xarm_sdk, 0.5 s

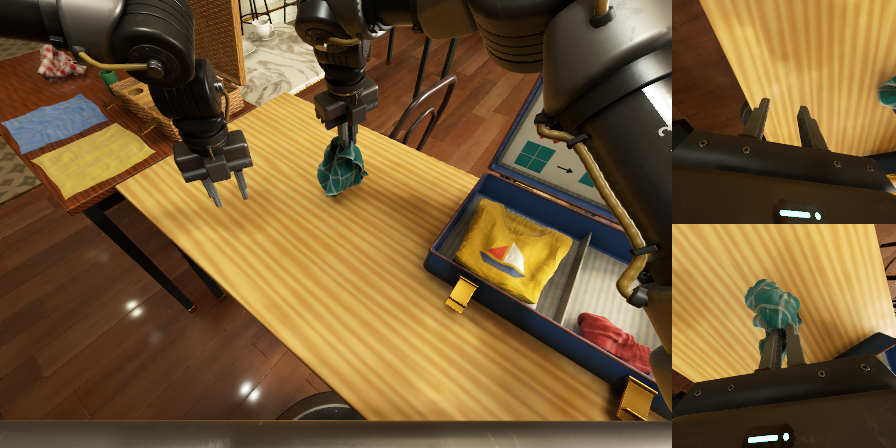R 644 -26 181, 16 -7 -98, 48 -86 14, 8. L 507 203 154, 0 1 -100, 39 -92 -1, 40. Base. Head 0 52. Camera 125 0 556, 61 0 -79, 0 -100 0
right.set_servo_cartesian([644.4, -25.7, 181.2, 171.8, -5.8, 30.0])
right.set_gripper_position(65)
left.set_servo_cartesian([507.2, 202.7, 153.7, -179.7, -0.1, 22.9])
left.set_gripper_position(307)
base.move(0.0, 0.0, 0.0)
head.move(0.1, 52.1)

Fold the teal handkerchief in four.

right.set_servo_cartesian([660.7, -32.2, 195.1, 166.3, -6.9, 50.4])
right.set_gripper_position(33)
left.set_servo_cartesian([506.8, 202.8, 153.3, -179.7, -0.1, 22.9])
